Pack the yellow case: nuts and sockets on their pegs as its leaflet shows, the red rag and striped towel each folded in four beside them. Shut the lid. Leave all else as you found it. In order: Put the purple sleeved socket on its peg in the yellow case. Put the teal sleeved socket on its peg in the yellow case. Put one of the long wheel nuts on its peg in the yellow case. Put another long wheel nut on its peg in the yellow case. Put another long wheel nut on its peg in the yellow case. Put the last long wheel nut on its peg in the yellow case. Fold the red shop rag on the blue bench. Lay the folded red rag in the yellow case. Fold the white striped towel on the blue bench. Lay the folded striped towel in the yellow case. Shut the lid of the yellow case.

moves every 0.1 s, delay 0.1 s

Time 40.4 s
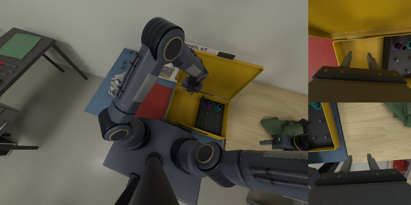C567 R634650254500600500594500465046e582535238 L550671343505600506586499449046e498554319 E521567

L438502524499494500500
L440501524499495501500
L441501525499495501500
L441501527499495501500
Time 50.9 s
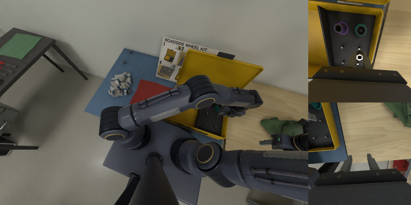C567 R634650254500600500594500465046e581535238 L604677302500600500594500465018e532584295 E521567

L498519500500500500500
L498511500
hold
hold
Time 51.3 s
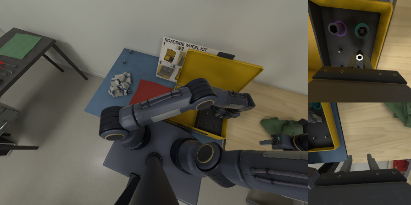C567 R634650254500600500594500465046e581535238 L603684303500600500594500465018e534590295 E521567

L499499499
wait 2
L499500499
L499502499
L499503499
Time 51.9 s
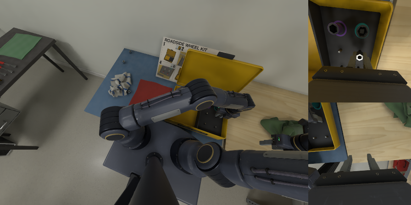C567 R634650254500600500594500465046e581535238 L603685302500600500594500465018e534590295 E521567

L499504499
L499504499
L499504500
L499504500
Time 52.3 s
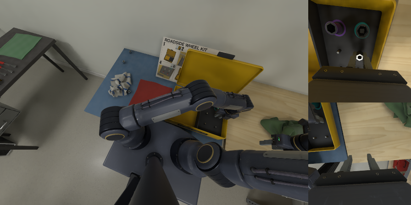C567 R634650254500600500594500465046e581535238 L603687302500600500594500465018e534592295 E521567

L499504500
L499504499
L498504499
L498504499
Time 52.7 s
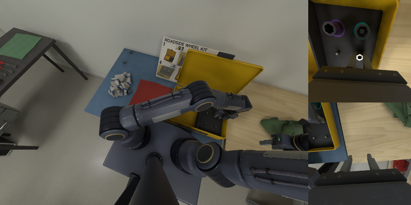C567 R634650254500600500594500465046e581535238 L603689302500600500594500465018e534593295 E521567

L499502500
hold
hold
L498501500500500500528
L498499500
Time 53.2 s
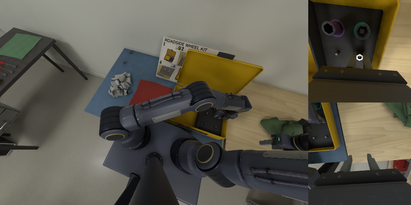C567 R634650254500600500594500465046e582535238 L604689302500600500594500465018e535593295 E521567

L498496500
L498490500
L499477499
L496465500
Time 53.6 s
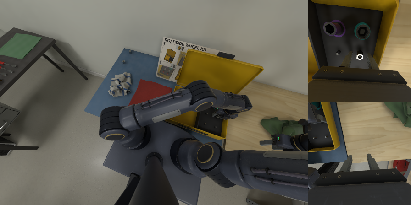C567 R634650254500600500594500465046e581535238 L603688303500600500594500465046e534592295 E521567

L483461507501499500500
L468464516
L455479525501498500500
L447493530501498500500
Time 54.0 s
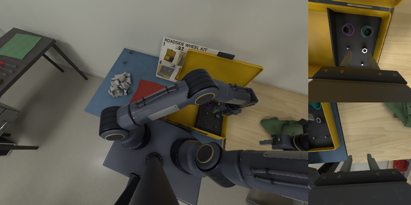C567 R634650254500600500594500465046e581535238 L597673306500600501594500466046e528576297 E521567

L444501530501498500500
L443501530501498500500e470474522
L442501530501498500500
L443501530501498500500
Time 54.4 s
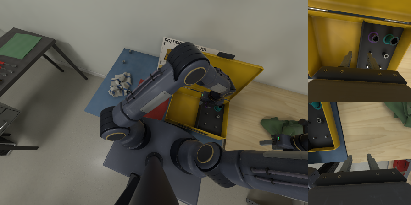C567 R634650254500600500594500465046e581535238 L574672319501600502595500469046e515562306 E521567

L444501530502497500500
L443501531
L443501530501498500500
L443502531501498500500
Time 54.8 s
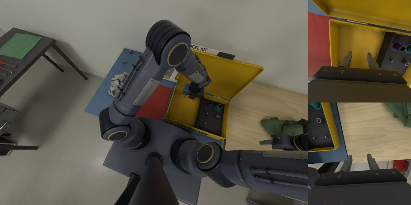C567 R634650254500600500594500465046e582535238 L550672333501600504596500472046e501553314 E521567

L442502531502497500500
L444501530
L445501531501498500500
L444501534501497500500
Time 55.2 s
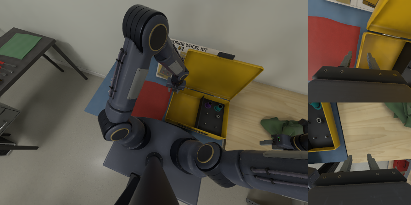C567 R634650254500600500594500465046e582535238 L523673348502600506597500475046e484549323 E521567

L446501534502497500500
L446501536
L449502537502498500500
L450502539
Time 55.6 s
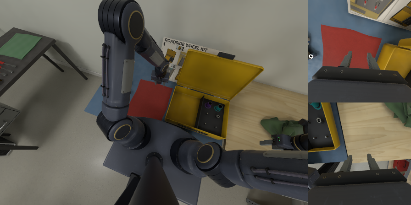C567 R634650254500600500594500465046e582535238 L503674362502600508598500478046e472549328 E521567

L451501541501498500500
L451501542501497500500
L452502544502497500500
L454502544502498500500
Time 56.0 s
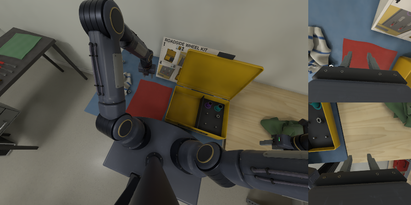C567 R634650254500600500594500465046e582535238 L482675380502600509598500482046e458553335 E521567

L455502544502498500500
L454501544502498500500
L454501545502498500500
L455502544502498500500
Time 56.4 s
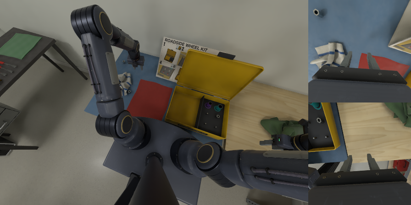C567 R634650254500600500594500465046e582535238 L460676402502599512599500485046e444563343 E521567

L455502544502497500500
L454501545
L457501543501498499500
L457501542502498500500
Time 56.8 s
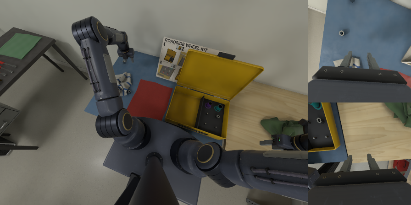C567 R634650254500600500594500465046e582535237 L441677421501599513599500488046e436577349 E521567

L465501535502498500500
L475500525
L487499512
L495499504
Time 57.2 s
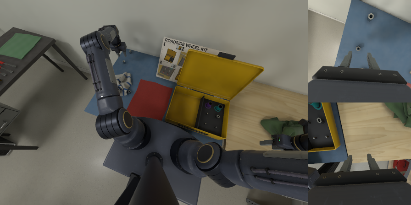C567 R634650254500600500594500465046e582535237 L429678434502599514600500490046e433589353 E521567

hold
hold
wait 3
L501499499
hold
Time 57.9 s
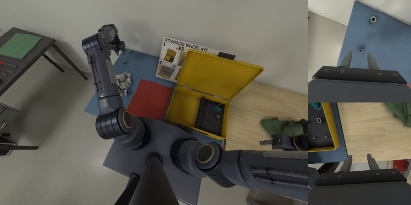C567 R634650254500600500594500465046e582535237 L427678435501599515600500491046e433590354 E521567

L501499499
hold
hold
L501514497499499500500
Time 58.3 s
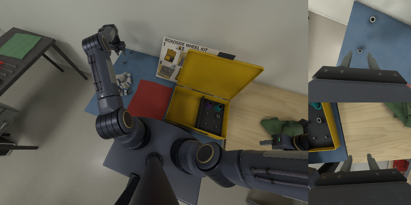C567 R634650254500600500594500465046e582535237 L428678435501599515600500491046e433590354 E521567

L502529496497498500500
L502534496496498500500
L501531498
L500527499
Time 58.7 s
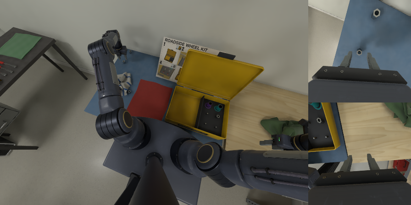C567 R634650254500600500594500465046e582535237 L428691434501599511600500493046e435600356 E521567

L500523499
L500513499
L500504499
hold
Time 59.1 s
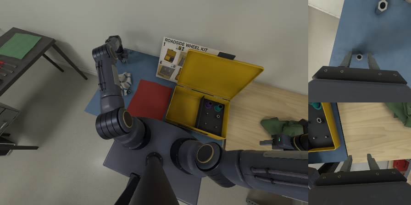C567 R634650254500600500594500465046e582535237 L428698434501599511600500493046e435605357 E521567

hold
L500499499500500500460
L500499499500500500460
L500499499500500500460
L500499499500500500463
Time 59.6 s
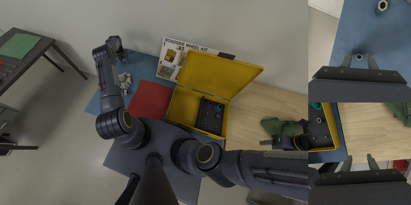C567 R634650254500600500594500465046e582535237 L429698434501599511600500493030e435605357 E521567

hold
hold
hold
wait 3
L500488499
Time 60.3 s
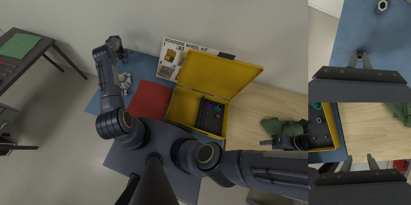C567 R634650254500600500594500465046e582535237 L429698434501599511600500493018e435605357 E521567

L500470499
L502451497
L506441493
L517445483e500448485
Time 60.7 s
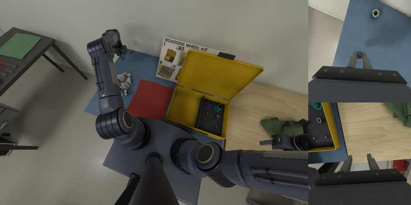C567 R634650254500600500594500465046e582535237 L429683433501599511600500493018e435596355 E521567

L531458470500502500500
L541475460500503500500
L546486456499503500500
L548493454499503500500
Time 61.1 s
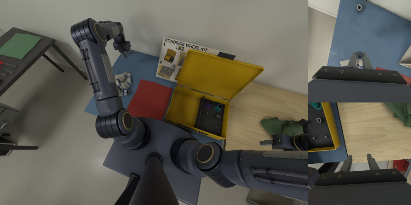C567 R634650254500600500594500465046e582535237 L446667418501599512599500489018e438568345 E521567

L547495455499502500500
L547494455499502500500
L547494454499503500500
L548495454500503500500
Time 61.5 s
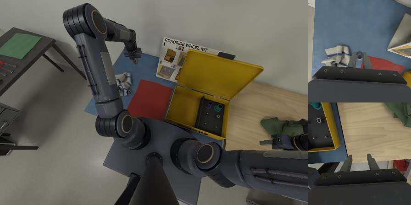C567 R634650254500600500594500465046e582535237 L463666401501599511599500486018e444558338 E521567

L548495454500503500500
L547494455
L547494455499502499500
L546495455499503499500
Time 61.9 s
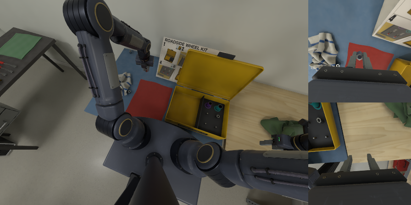C567 R634650254500600500594500465046e582535238 L486663379502599511598500483018e455547329 E521567

L547494454500503500500
L548495455500503500500
L548497457499503500500
L549499458499503500500e528498489
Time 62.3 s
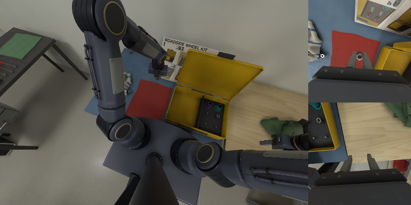C567 R634650254500600500594500465046e582535238 L504662362502599511598500479018e464543323 E521567

L550500459
L551502460500502499500
L552504462500503499500
L554506463500503500500
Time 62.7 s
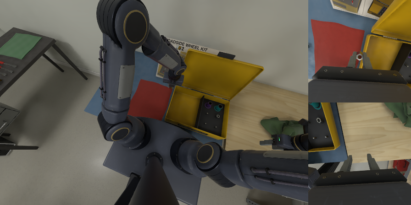C567 R634649254500600500594500465046e582535238 L526662345502599510597500475018e478543317 E521567

L554507466500503500500
L555508467500503499500
L555510468499503499500
L556510468499503499500
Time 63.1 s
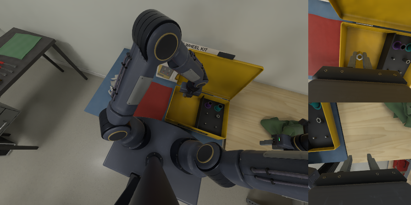C567 R634650254500600500594500465046e582535238 L550666330502599510596501471018e496548311 E521567

L555510469500503499500
L554510469
L554510470500502500500
L547509473500503500500
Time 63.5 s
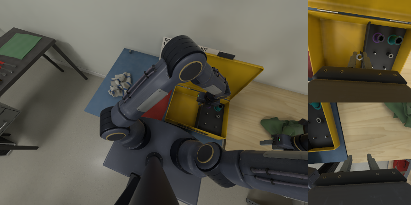C567 R634650254500600500594500465046e581535238 L577671315502599510595501468018e516561302 E521567

L537507478
L524504486e514517495
hold
L501499499
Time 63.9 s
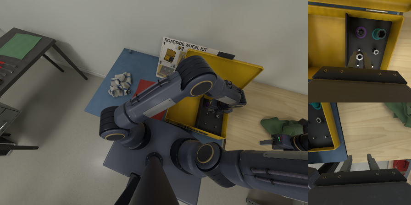C567 R634650254500600500594500465046e581535238 L588673308503599510594501466018e523568299 E521567

hold
hold
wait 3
L498500500
L497500500
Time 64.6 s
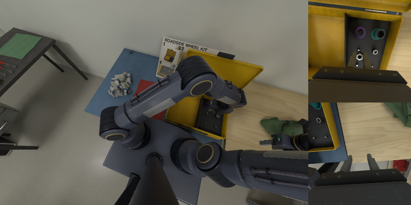C567 R634650254500600500594500465046e581535238 L588673308503599510594501466018e523569299 E521567

hold
hold
hold
L497510500500501499500
L496522500
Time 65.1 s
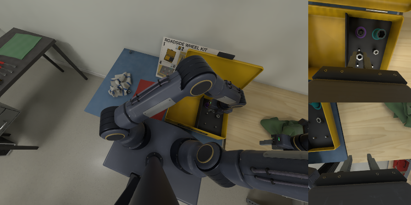C567 R634650254500600500594500465046e581535238 L588674309503599510594500466018e523569299 E521567

L496524500
L498520500
L499511500
hold
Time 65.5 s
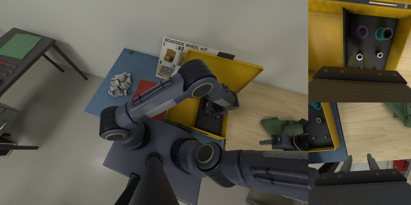C567 R634650254500600500594500465046e581535238 L587683309504599510594500465018e525573300 E521567

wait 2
L498499499
L498500498
L499501498
L499503499
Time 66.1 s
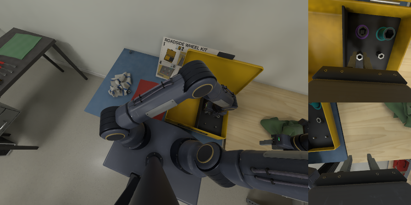C567 R634650254500600500594500465046e581535238 L587684309504599510594500465018e526574300 E521567

L499504500
L499505500
L498505500
L497505500
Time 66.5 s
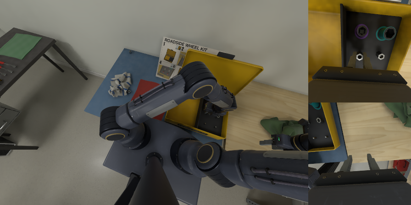C567 R634650254500600500594500465046e581535238 L587686309504599509594499465018e526575300 E521567

L497504500
L498505500
L498505500
L498505500
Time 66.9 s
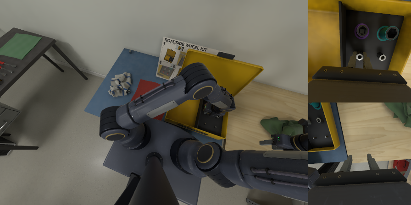C567 R634650254500600500594500465046e581535238 L587688309504599510594499465018e527576300 E521567

L497503500
L499499500500500500500
L498499500
hold
